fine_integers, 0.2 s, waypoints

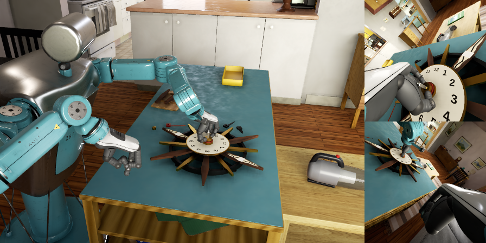R 499 -265 162, 0 0 -100, 91 42 0, 0, tips 21 44 80, 17 48 125, 6 43 74. L 664 121 53, 0 0 -100, -54 -84 0, 11, tips 18 -28 106, 18 -64 108, 6 -45 63. Base. Camera 772 -872 655, -18 87 -47, 98 21 1
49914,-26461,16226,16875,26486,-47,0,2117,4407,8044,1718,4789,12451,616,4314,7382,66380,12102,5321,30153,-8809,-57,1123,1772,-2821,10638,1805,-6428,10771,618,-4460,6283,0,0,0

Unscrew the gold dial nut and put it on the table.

49936,-26436,16178,16876,26499,-46,0,2181,4469,8101,1668,4798,12473,613,4375,7438,66361,12131,5309,31019,-4933,-56,1132,1772,-2721,10638,1805,-6528,10771,619,-4467,6280,-4,7,0
